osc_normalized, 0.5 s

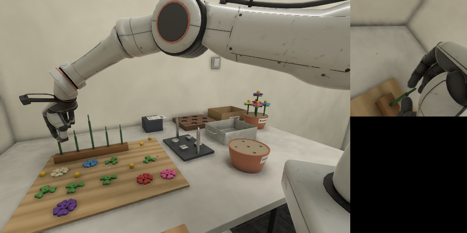R 960 -75 102, 8 -3 -100, 96 -26 9, 9, tips 24 45 154, 25 89 157, 9 61 106, -14 57 94, -30 55 85. Base. Camera 290 298 365, 37 -89 -27, -92 -38 -1

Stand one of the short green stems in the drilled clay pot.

[0.001, -0.002, -0.074, 0.000, 0.000, 0.000, 0.90, 0.000, 0.019, 0.000, 0.003, -0.017, 0.001, 0.000, 0.000, 0.000, 0.000, 0.000, 0.000, 0.000, 0.000, 0.000, 0.000, 0.000, 0.000]
